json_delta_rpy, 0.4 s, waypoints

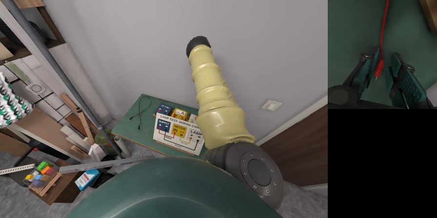R 259 -691 27, 19 -9 -98, 89 -41 21, 24. Base. Head -34 49. Camera 116 -45 815, 55 -36 -75, -55 -83 0

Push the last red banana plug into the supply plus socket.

{"arm": {"position": {"x": 1.7, "y": -1.1, "z": -10.0}, "rotation": {"roll": 0.0, "pitch": 0.0, "yaw": -0.2}, "grip": 0.00}, "base": {"forward": 0.2, "left": 0.0, "turn_left": 0.1}, "head": {"pan": 0.1, "tilt": 0.0}}
